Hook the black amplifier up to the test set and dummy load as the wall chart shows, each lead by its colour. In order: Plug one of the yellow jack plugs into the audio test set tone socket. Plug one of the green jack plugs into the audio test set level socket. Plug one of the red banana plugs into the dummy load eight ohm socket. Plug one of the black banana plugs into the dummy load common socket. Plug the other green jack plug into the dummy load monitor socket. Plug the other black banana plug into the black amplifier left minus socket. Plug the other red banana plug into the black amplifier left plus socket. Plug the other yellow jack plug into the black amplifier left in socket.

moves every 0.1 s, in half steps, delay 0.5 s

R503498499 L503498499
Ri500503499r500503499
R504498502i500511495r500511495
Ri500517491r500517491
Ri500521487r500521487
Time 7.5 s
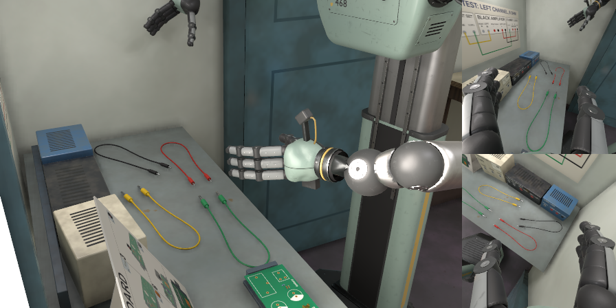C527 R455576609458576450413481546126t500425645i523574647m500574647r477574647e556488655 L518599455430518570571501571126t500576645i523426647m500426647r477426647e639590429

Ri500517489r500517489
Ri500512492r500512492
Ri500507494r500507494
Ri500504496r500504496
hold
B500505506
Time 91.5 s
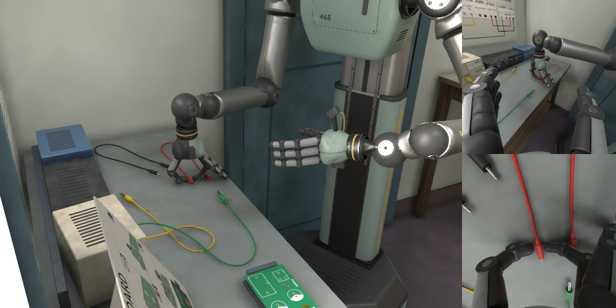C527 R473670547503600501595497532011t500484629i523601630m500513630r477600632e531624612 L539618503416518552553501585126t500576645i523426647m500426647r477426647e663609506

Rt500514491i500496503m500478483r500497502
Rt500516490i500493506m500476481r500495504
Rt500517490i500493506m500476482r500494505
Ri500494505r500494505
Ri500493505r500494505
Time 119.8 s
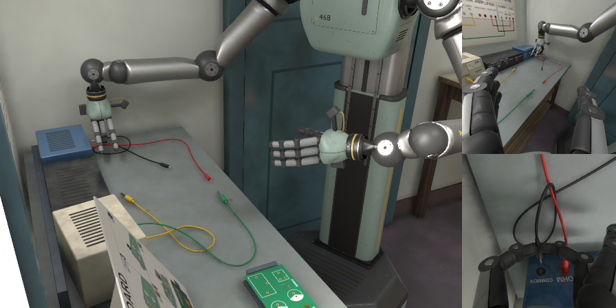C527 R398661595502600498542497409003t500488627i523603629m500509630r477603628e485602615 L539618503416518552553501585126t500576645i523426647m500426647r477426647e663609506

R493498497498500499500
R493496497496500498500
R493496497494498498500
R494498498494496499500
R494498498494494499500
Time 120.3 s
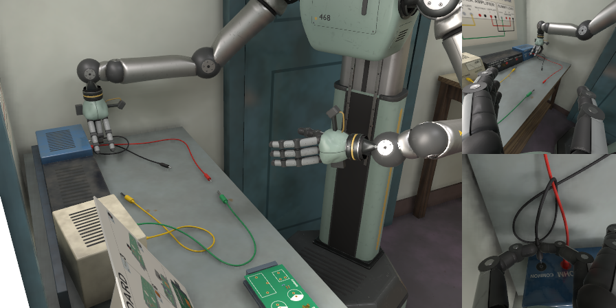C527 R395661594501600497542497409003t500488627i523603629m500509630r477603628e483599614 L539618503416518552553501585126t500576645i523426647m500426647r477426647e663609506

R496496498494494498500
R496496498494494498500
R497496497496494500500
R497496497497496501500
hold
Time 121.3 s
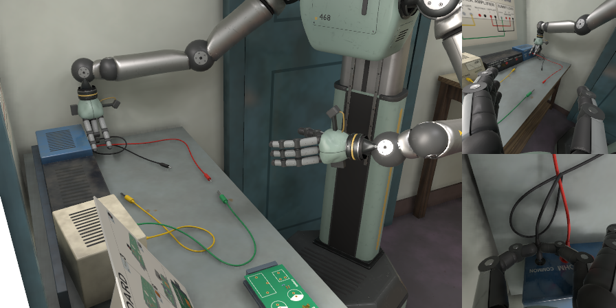C527 R392661593505599490547489413003t500488627i523603629m500509630r477603628e478594613 L539618503416518552553501585126t500576645i523426647m500426647r477426647e663609506

R497494497500506526500i500496504r500499501
R497492497507504535500
R496492494506502537500i500497503r500496503
R494490493491502531500i500501499r500499501
R493488495475502522500
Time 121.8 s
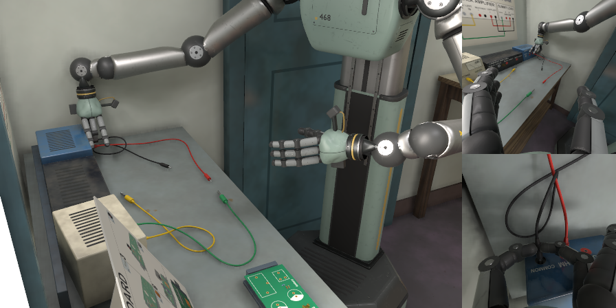C527 R392661592508598479543478412003t500488627i523603629m500509630r477603628e476591614 L539618503416518552553501585126t500576645i523426647m500426647r477426647e663609506

R493488497468502519500r500502498
R493488497469504522500
R493488497484504528500
R493490497502504536500
R493490495518502534500
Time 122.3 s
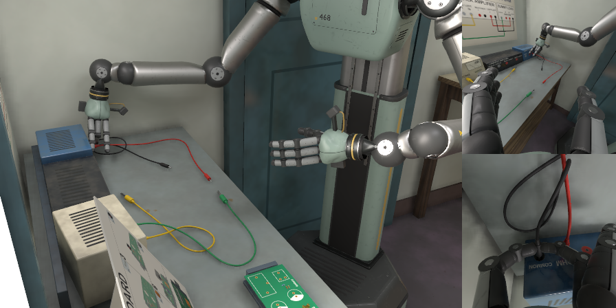C527 R391661592478594475544486411004t500488628i523600632m500509630r477602630e493608611 L539618504416518552553501585126t500576645i523426647m500426647r477426647e663609506

R493490495523498523500
R492490494508498501500
R491490496487498484500
R490490498477498482500
R490490498477500488500
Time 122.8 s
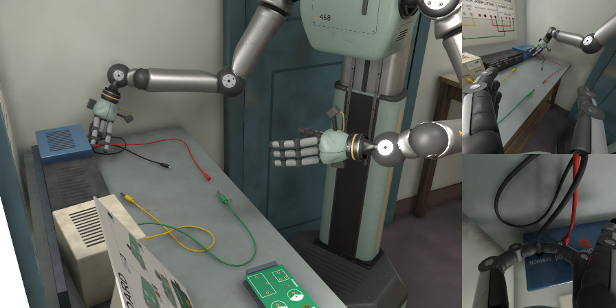C527 R390661592458585467545488411004t500487629i523600632m500509631r477603629e502613606 L539618503416518552553501585126t500576645i523426647m500426647r477426647e663609506

R493490497497500501500
R495490496521500513500
R495490496528500516500
R496492494525500513500
R493490495503500503500
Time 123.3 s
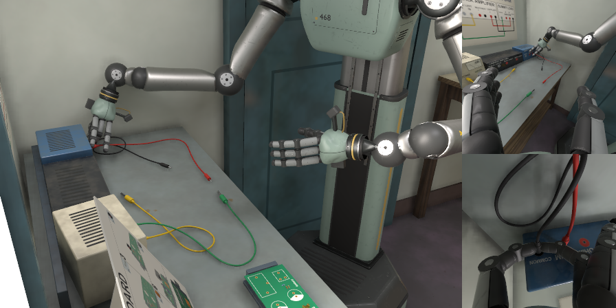C527 R390660592465586462545480413005t500487629i523600632m500509631r477603629e499610605 L539618503416518552553501585126t500576645i523426647m500426647r477426647e663609506

R493490497479500493500
R492490499470500489500
R492490499472500488500r500495505
R493490497482500492500r500494506
hold
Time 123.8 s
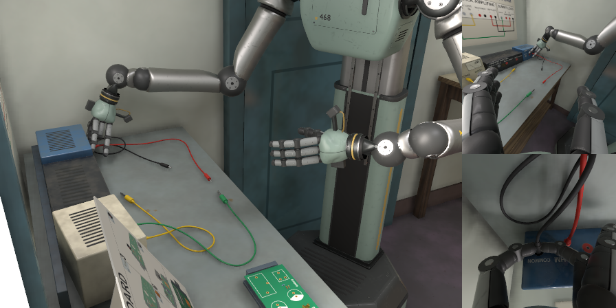C527 R389660592458588477546499411004t500487629i523600632m500509631r477603628e503615613 L539618503416518552553501585126t500576645i523426647m500426647r477426647e663609506

hold
R493490497499502502500r500497503
R500498500500500500500t500513491i500501499m500479485r500498502
R498494499t500504498m500492496r500499500
R494490498499502502500t500499500i500501500m500500501r500501500
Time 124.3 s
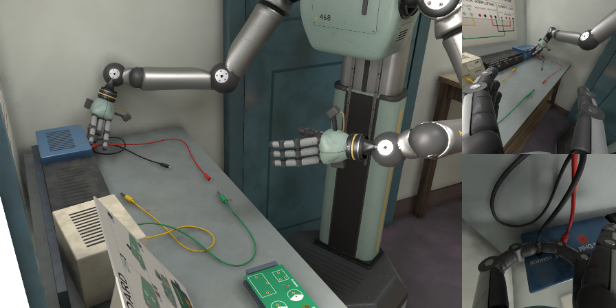C527 R390660591466585459545476414005t500487629i523600632m500509631r477602630e498609605 L539618503416518552553501585126t500576645i523426647m500426647r477426647e663609506

Ri500501499m500501500
Rt500499500r500503497
Rt500499500m500502500r500504496
Rt500497500i500500501m500503500r500505496
Rt500492500i500501499m500508499
Rt500492500i500502499m500509499r500501499
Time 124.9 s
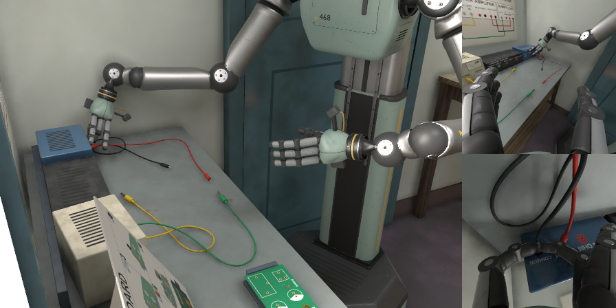C527 R389660591466584458546476414005t500486629i523599632m500509631r477601631e497609605 L539618503416518552553501585126t500576645i523426647m500426647r477426647e663609506

R500496500t500495500i500502498r500496504
hold
Rr500495504
Rr500497503
Rr500497503
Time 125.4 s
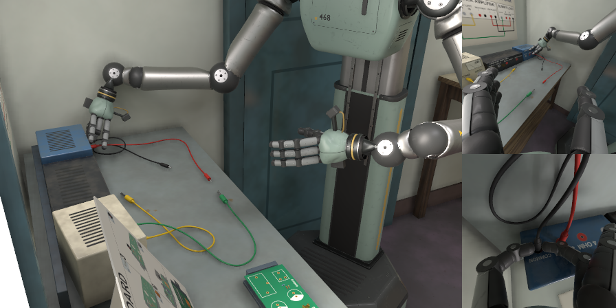C527 R389660591465584458547477415012t500483629i523600631m500513631r477605626e497609605 L539618503416518552553501585126t500576645i523426647m500426647r477426647e663609506

R499498502501504498500r500496504
R501498503r500496503
R503498503r500497502
R505498504r500497502
R507498505r500498502
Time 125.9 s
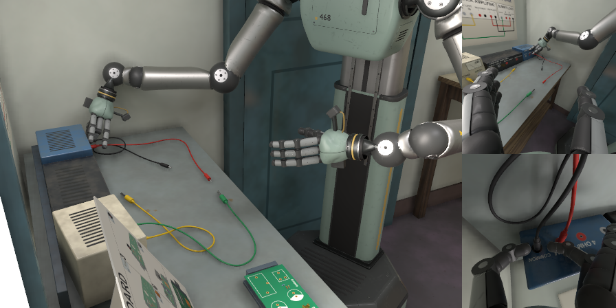C527 R389660591465584458547477415024t500478629i523602629m500520631r477604627e497609605 L539618503416518552553501585126t500576645i523426647m500426647r477426647e663609506

R508494508r500499501
R512488512
R522476516504504502500r500502498
R533466520509504504500r500503497
R539460525517504507500
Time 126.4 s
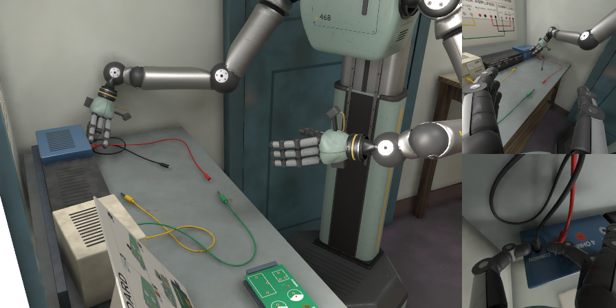C527 R390659591465584458546477414024t500478629i523602629m500520631r477601631e498609605 L539618503416518552553501585126t500576645i523426647m500426647r477426647e663609506

R543462527520506509500r500504496
R537470520518506508500r500503498
R526480515515504506500
R514490508r500504496
hold
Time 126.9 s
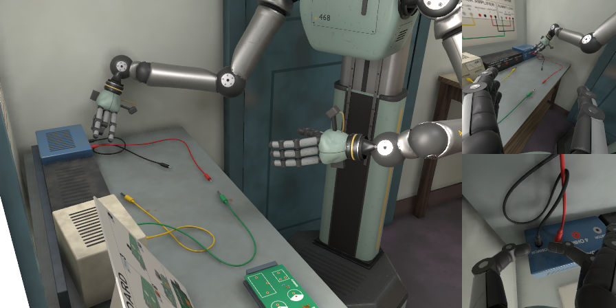C527 R395654596463586464544482412024t500478629i523602629m500520631r477599633e503612603 L539618503416518552553501585126t500576645i523426647m500426647r477426647e663609506

Rr500502498
hold
R503496499
R515494491498504499500
R528490479494510498500
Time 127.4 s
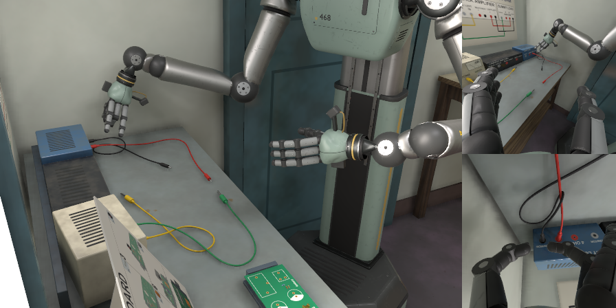C527 R402648600457587477541496409024t500478629i523602629m500520631r477602630e513619609 L539618503416518552553501585126t500576645i523426647m500426647r477426647e663609506

R551484461490520498500
R571478445486528496500
R587476433482532492500
R594474427480536491500
R597476426480536491500
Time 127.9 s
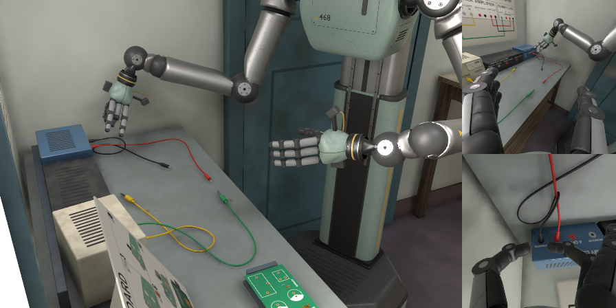C527 R404647598457587477538494408024t500478629i523602629m500520631r477603629e516619608 L539618503416518552553501585126t500576645i523426647m500426647r477426647e663609506

R597480424477536488500
R597486424474534485500
R597490426473534482500
R599496425470534479500
R597500424471534477500
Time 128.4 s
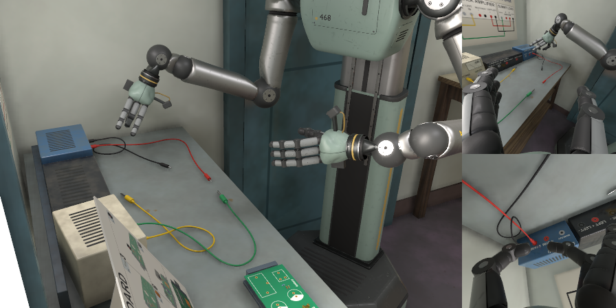C527 R425641581454586477510480403024t500478629i523602629m500520631r477603629e531624612 L539618503416518552553501585126t500576645i523426647m500426647r477426647e663609506

R596500423472532475500e497500518
R594504427474532474500e489498511
R594512427479534472500
R595520425485534470500
R592530426490534467500
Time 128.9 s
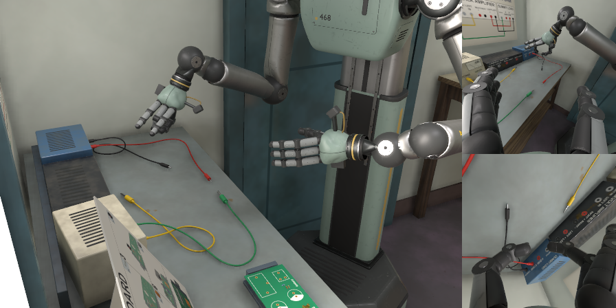C527 R454638557460587470469456416024t500478629i523602629m500520631r477603629e538627628 L539618503416518552553501585126t500576645i523426647m500426647r477426647e663609506

R590536427494536467500
R586538430500536470500
R580538434504532471500
R564542442511526474500
R542548453518520477500
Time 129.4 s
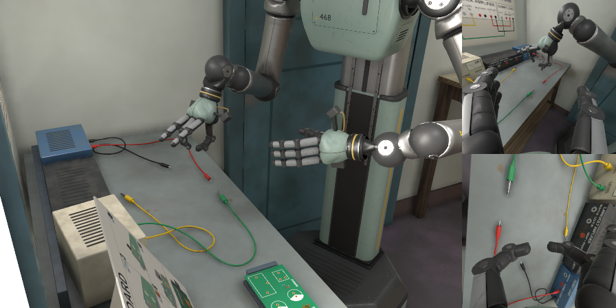C527 R481643536472590466433457440024t500478629i523602629m500520631r477603629e530625630 L539618503416518552553501585126t500576645i523426647m500426647r477426647e663609506

R517548466525512482500
R500544478528504486500
R495534487524500489500
R496520494516500494500
R498508499
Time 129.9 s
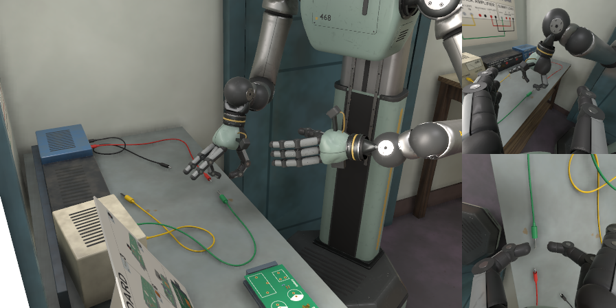C527 R500656519488597480410481461024t500478629i523602629m500520631r477603629e527623612 L539618503416518552553501585126t500576645i523426647m500426647r477426647e663609506

hold
hold
hold
hold
hold
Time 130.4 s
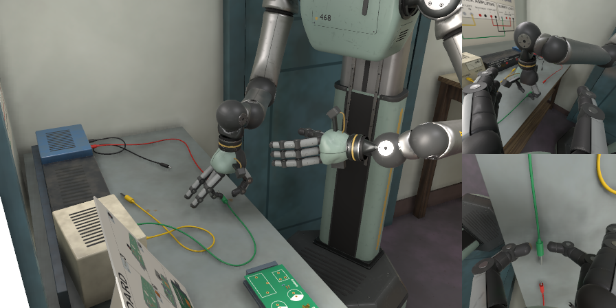C527 R500664515496600499408496460024t500478629i523602629m500520631r477603629e526620600 L539618503416518552553501585126t500576645i523426647m500426647r477426647e663609506

R498500504
R498500506
hold
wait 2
R499498502501500498500
R498500504
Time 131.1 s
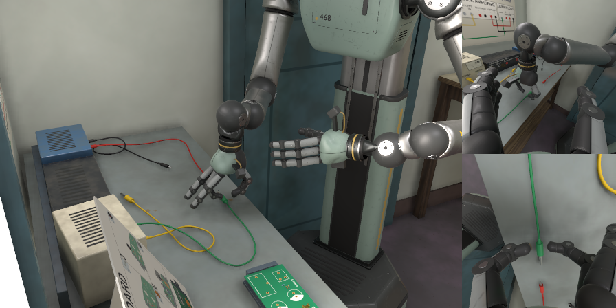C527 R500664515496600498408496460024t500478629i523602629m500520631r477603629e526620600 L539618503416518552553501585126t500576645i523426647m500426647r477426647e663609506

R497502507
R496504509500502500500
R496504509
R495506511
R495506511
R496506509
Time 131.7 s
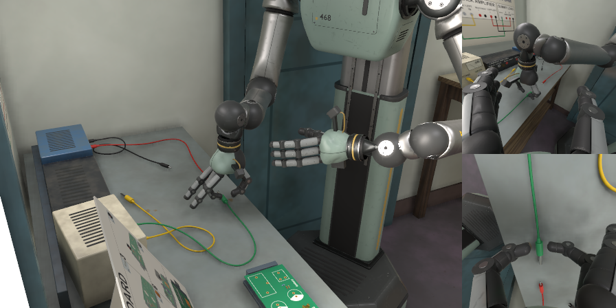C527 R499665516497600499408497460024t500478629i523602629m500520631r477603629e527620600 L539618503416518552553501585126t500576645i523426647m500426647r477426647e663609506

R498506506
R498508504
R499510502
R501510503
R501510503
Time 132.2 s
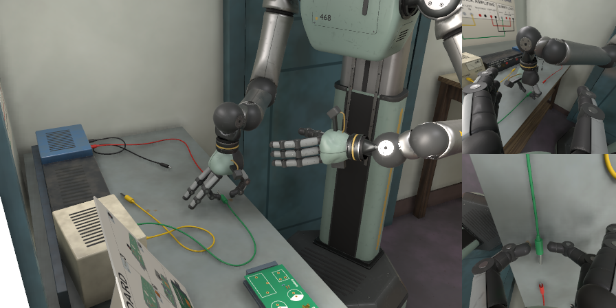C527 R498666518497600499408497461024t500478629i523602629m500520631r477603629e527621602 L539618503416518552553501585126t500576645i523426647m500426647r477426647e663609506

R499510502
R499510502
R499498502
hold
hold
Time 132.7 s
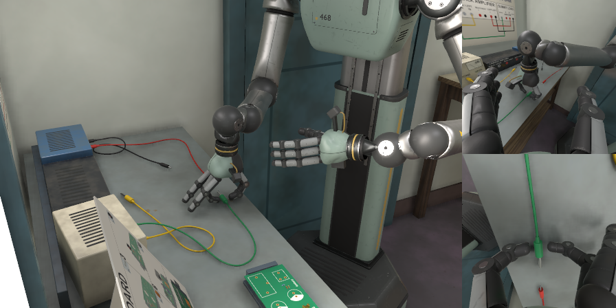C527 R498669518497600499408497461024t500478629i523602629m500520631r477603629e528621602 L539618503416518552553501585126t500576645i523426647m500426647r477426647e663609506

hold
hold
hold
R501500503
R501502503
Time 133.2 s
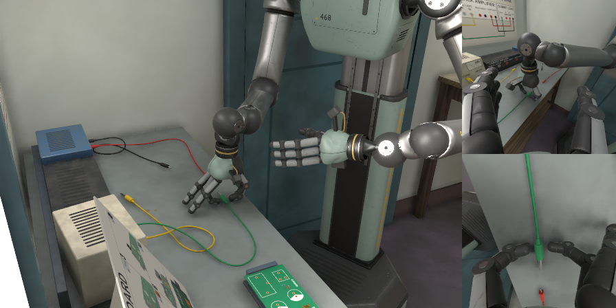C527 R498670518497600499408497461024t500478629i523602629m500520631r477603629e528621602 L539618503416518552553501585126t500576645i523426647m500426647r477426647e663609506

hold
R499502502
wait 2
Rt500503501m500497500
Rt500504501m500495500
hold
Rt500504500m500495500
Rm500495500
Rt500503500m500495500
Rt500503501m500495500
